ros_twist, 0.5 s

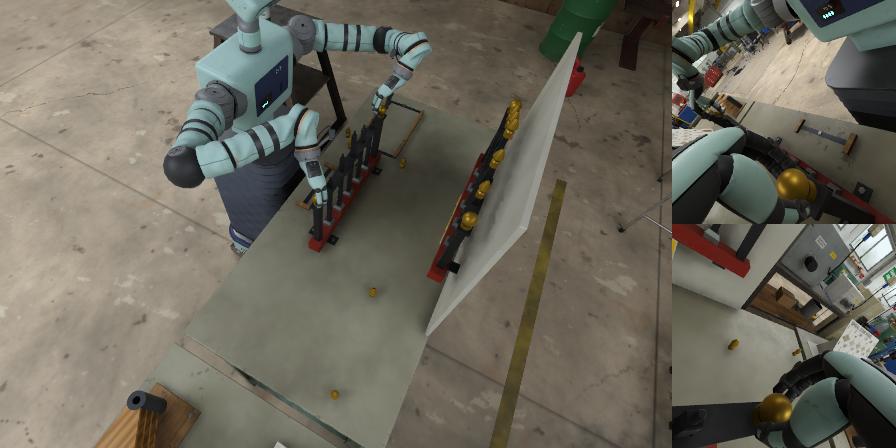R 447 -301 254, -1 0 -100, 72 -69 -1, 29, tips 14 19 105, 20 61 105, 5 61 105. L 446 119 255, 0 1 -100, 32 95 0, 30, tips 12 -18 105, 20 -61 106, 6 -61 106. Base. Camera 744 -801 1015, -23 49 -84, 88 48 4

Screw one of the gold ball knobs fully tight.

right_twist: {linear: {x: -0.003, y: 0.000, z: -0.001}, angular: {x: 0.02, y: -0.01, z: 1.92}}
right_gripper: {position: 0.032}
right_thumb: {thumb_x: -0.001, thumb_y: -0.006, thumb_z: 0.000}
right_index: {index_x: 0.001, index_y: 0.003, index_z: 0.000}
right_middle: {middle_x: 0.000, middle_y: -0.003, middle_z: 0.000}
left_twist: {linear: {x: -0.003, y: -0.003, z: -0.001}, angular: {x: 0.00, y: 0.00, z: 1.91}}
left_gripper: {position: 0.033}
left_thumb: {thumb_x: 0.002, thumb_y: 0.001, thumb_z: 0.000}
left_index: {index_x: 0.000, index_y: -0.002, index_z: 0.000}
left_middle: {middle_x: 0.001, middle_y: -0.001, middle_z: 0.000}
cmd_vel: {linear: {x: 0.000, y: 0.000}, angular: {z: 0.000}}
